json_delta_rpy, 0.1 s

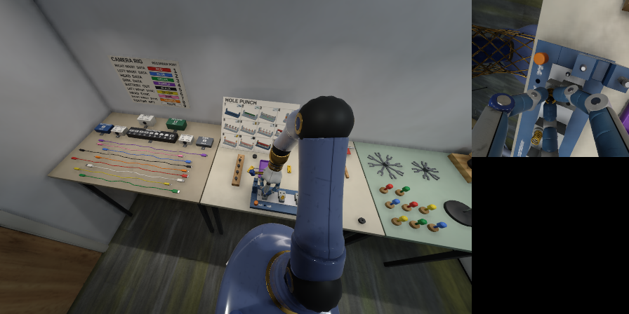R 382 89 78, -32 9 -94, 91 -25 -33, 9, tips 0 -12 146, 11 6 146, -11 6 146. Base. Camera 14 164 790, 61 11 -79, 18 -98 0

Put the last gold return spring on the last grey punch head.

{"arm": {"position": {"x": -0.6, "y": -0.2, "z": -0.5}, "rotation": {"roll": 0.0, "pitch": -1.6, "yaw": 0.0}, "grip": 0.00}}
